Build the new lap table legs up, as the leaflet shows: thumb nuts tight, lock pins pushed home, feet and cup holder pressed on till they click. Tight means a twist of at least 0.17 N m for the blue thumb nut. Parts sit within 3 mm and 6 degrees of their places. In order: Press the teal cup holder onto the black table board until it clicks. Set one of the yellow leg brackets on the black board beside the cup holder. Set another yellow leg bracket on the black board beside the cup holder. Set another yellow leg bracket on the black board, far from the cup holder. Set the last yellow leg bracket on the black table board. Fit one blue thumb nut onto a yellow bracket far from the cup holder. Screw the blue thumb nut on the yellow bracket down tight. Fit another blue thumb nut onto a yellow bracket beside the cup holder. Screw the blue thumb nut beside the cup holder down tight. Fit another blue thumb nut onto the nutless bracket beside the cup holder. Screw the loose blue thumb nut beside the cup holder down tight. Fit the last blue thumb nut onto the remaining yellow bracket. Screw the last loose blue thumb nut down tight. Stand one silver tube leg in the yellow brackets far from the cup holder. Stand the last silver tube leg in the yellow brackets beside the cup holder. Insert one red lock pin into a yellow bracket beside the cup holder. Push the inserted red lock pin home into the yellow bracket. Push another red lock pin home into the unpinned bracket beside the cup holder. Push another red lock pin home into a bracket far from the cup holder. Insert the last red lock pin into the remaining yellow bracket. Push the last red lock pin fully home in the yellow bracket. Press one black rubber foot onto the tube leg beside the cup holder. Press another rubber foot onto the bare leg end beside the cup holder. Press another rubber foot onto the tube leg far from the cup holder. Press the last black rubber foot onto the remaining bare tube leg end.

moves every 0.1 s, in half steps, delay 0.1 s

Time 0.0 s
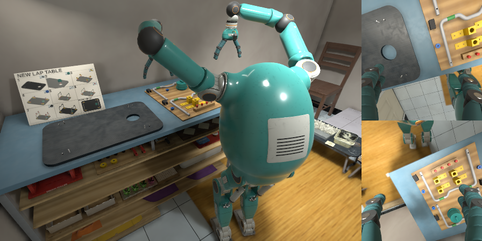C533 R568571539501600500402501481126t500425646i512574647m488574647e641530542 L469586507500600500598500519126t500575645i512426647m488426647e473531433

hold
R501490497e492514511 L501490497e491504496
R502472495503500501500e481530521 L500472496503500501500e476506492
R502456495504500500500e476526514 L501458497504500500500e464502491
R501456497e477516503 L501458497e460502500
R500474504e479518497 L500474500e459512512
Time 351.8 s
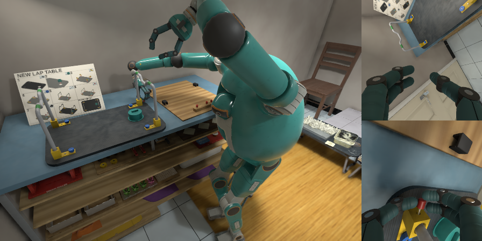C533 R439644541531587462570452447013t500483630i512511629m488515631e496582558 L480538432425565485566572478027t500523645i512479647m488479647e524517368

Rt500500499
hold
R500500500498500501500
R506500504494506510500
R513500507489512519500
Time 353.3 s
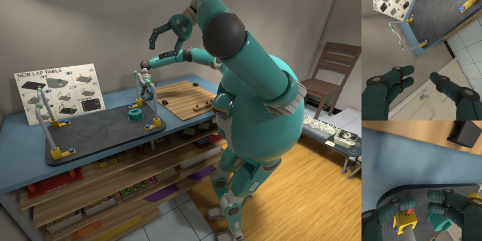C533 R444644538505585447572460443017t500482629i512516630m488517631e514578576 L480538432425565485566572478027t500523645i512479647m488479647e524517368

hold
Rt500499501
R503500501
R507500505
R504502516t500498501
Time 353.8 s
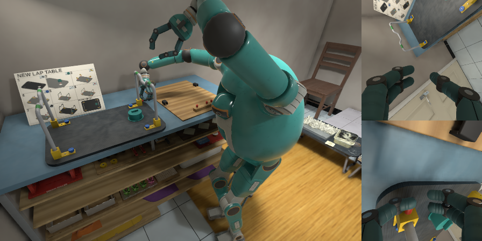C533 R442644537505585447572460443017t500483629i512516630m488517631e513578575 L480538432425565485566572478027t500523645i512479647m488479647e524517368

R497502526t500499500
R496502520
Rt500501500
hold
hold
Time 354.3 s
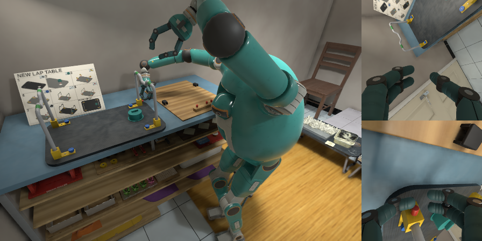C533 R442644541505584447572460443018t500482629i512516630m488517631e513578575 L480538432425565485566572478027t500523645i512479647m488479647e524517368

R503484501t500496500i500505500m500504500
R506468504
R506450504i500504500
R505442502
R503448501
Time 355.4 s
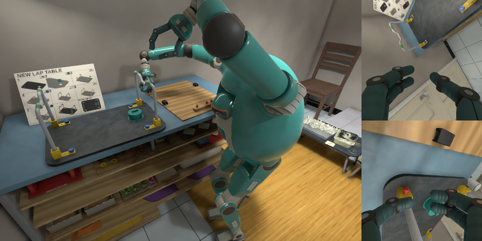C533 R444629541505585447572460443026t500478629i512521631m488521631e516571577 L480538432425565485566572478027t500523645i512479647m488479647e524517368

R500500500 B500502494
B501504487
B502507480
B503509472
B503511466
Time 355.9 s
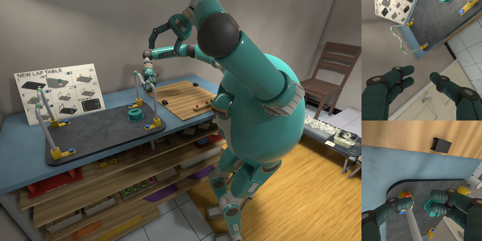C533 R449629547502585447569460439026t500478629i512521631m488521631e523571578 L478538436424565490565572474027t500523645i512479647m488479647e519517369

B504514460
B505516454
B506517447
B506519442
B506520438
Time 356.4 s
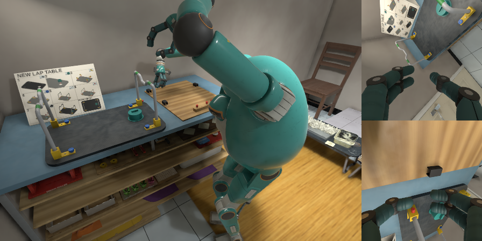C533 R467629560492585447556460427026t500478629i512521631m488521631e546571578 L476538446424565504559572463027t500523645i512479647m488479647e503517373

B507522433
B508523429
B508524426
B508525423
B509526420
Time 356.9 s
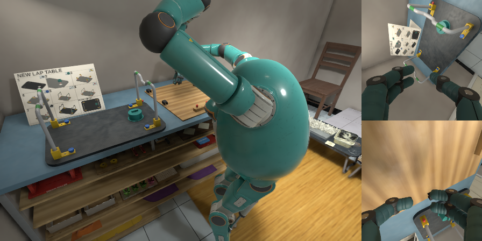C533 R498629574478585452534460415026t500478629i512521631m488521631e579571569 L475538461428565524547572448027t500523645i512479647m488479647e482517384

B509527418
B509527418
B510527417
B510527417
B509527418
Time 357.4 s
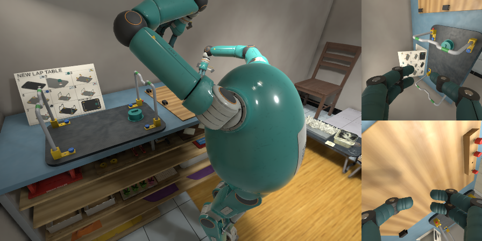C533 R537629578464585461506460408026t500478629i512521631m488521631e612571549 L480538479439565546528572436027t500523645i512479647m488479647e462517403

B509526419
B509526421
B508525422
B508524425
B508523430
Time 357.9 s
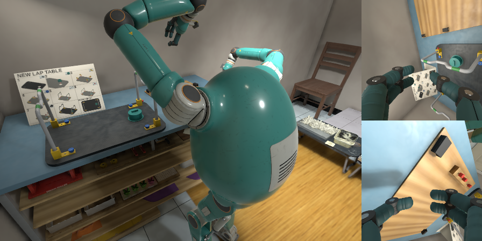C533 R573629571454585474479460411026t500478629i512521631m488521631e636571521 L489538493455565562508572431027t500523645i512479647m488479647e449517426

B507522433
B506521437
B506519443
B506517449
B505515454
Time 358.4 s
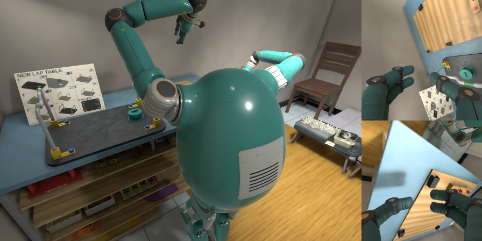C533 R598629559449585485459460418026t500478629i512521631m488521631e648571495 L498538502471565570492572431027t500523645i512479647m488479647e445517446

B504513460
B503511466
B502509473
B502507479
B501504486
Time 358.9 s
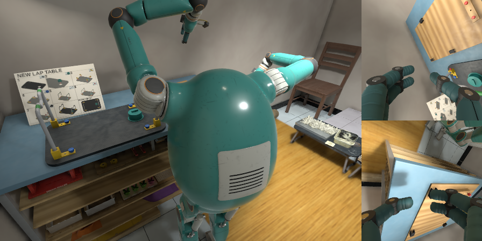C533 R610629550447585491449460424026t500478629i512521631m488521631e652571481 L504538505479565574484572432027t500523645i512479647m488479647e444517457

hold
hold
hold
hold
hold
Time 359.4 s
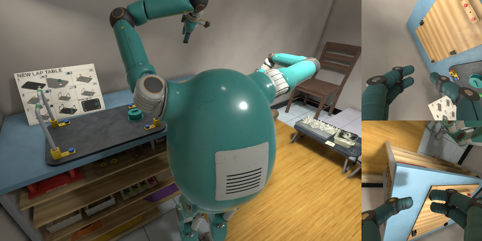C533 R612629549447585492448460424026t500478629i512521631m488521631e652571480 L505538506480565574483572433027t500523645i512479647m488479647e444517457

R478500491493504499500
R454500483483510497500
R427500474471518496500
R408500468460524495500
R400502465451530495500
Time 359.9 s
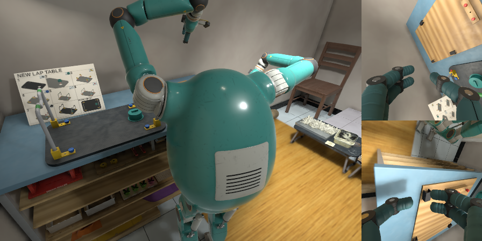C533 R597629543448583481438448441026t500478629i512521631m488521631e650572483 L505538506480565574483572433027t500523645i512479647m488479647e444517457

R397502464446534495500
R396500462442536495500
R399502463440536496500
R400502465438536497500
R402502464437538498500
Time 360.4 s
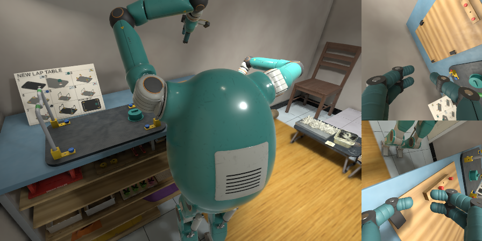C533 R568629533441569457425434498026t500478629i512521631m488521631e639579493 L505538506480565574483572433027t500523645i512479647m488479647e444517457

R401502462437538500500
R401504462440538501500
R398504461443536502500
R401504462445534503500
R404506463452530502500
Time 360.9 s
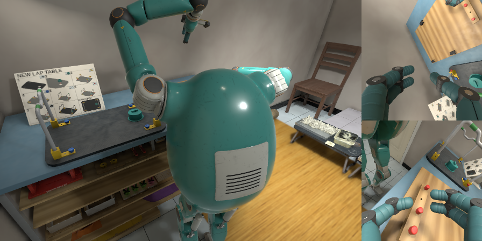C533 R540629522425541449434450556026t500478629i512521631m488521631e632589496 L505538506480565574483572433027t500523645i512479647m488479647e444517457

R409510465459526503500
R429514473472518503500
R454516480486510503500
R478512491494504501500
hold
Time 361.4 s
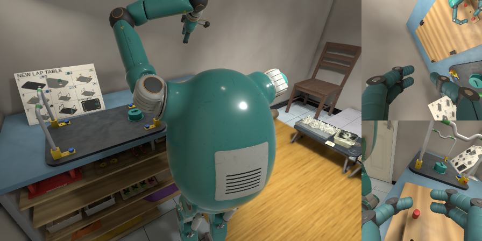C533 R523632516417528452444465575026t500478629i512521631m488521631e628596497 L505538506480565574483572433027t500523645i512479647m488479647e444517457

hold
hold
hold
R500512500500516500500t500503500i500497500m500498500
R497524499500530500500t500504499i500498499m500497499
R499530498500528500500t500502500i500498500m500498500
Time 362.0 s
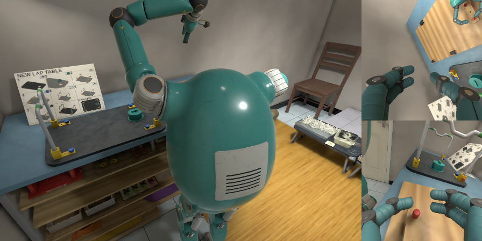C533 R523635516412529461453465581023t500480629i512519630m488520631e632597494 L505538506480565574483572432027t500523645i512479647m488479647e444517457

R500530500500518500500t500503499i500498499m500497499
R500528500500510500500t500499500i500500501m500499500
R500524500t500502499i500498499m500497499
R500516500t500499501i500500501m500501501
Rm500501500
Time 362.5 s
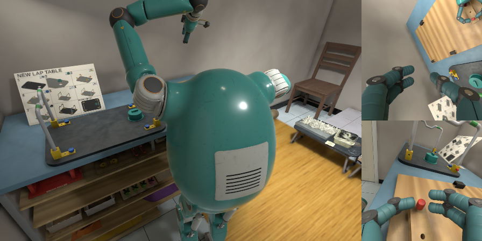C533 R522641516409529469460465585019t500482629i512518630m488517630e633600492 L505538506480565574483572433027t500523645i512479647m488479647e444517457

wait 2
Rt500505500i500495500m500495500
Rm500495500
Ri500495500
Rt500503500i500495500m500495500
Rt500503500i500495500m500495500
